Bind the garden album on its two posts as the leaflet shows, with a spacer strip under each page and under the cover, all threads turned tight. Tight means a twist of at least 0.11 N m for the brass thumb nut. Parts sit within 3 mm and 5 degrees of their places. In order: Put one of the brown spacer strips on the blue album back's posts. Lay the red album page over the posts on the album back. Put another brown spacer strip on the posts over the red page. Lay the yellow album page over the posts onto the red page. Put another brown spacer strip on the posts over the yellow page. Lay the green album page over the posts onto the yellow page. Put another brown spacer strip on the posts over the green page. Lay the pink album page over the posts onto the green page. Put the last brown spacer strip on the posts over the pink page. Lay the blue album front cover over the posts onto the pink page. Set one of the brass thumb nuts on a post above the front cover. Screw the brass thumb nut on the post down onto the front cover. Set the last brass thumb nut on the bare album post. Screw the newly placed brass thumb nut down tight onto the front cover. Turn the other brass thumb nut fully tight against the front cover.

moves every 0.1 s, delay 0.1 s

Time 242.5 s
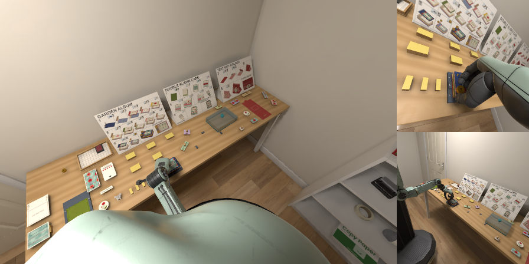C552 R452713346500600502490498600027t518533648i531580650m508579649r487550573e511662247 E533552

Rr500499505
Rm500501500
R500496500
R500490499
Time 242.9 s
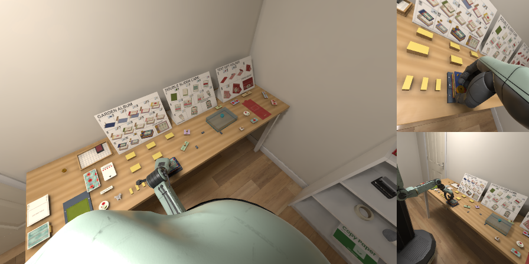C552 R452713346500600502490498600028t519533648i531580650m508579649r487549579e511662247 E533552

R500481499t501496500i500504499m500504500
R500472500i500504499
R500469500i500503500
R500472500
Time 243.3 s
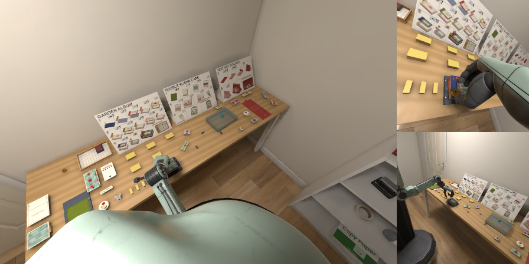C552 R452703346500600503490497600035t520529648i531583649m508583649r487549579e510662247 E533552

R500479500
R500486500
R500493500
hold
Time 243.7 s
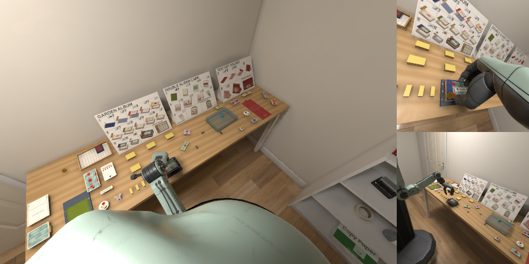C552 R452695346500600502490498600036t520529648i531584650m508583649r487549579e509662249 E533552

hold
hold
B500500497
B500500491
B500500482
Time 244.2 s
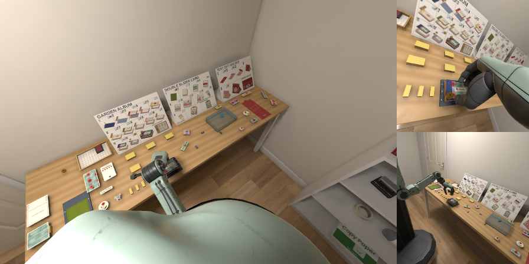C552 R452695346500600502490498600036t520529648i531584650m508583649r487549579e509662249 E533552

B500500474
B500500466
R501499501 B500500458
B500500452
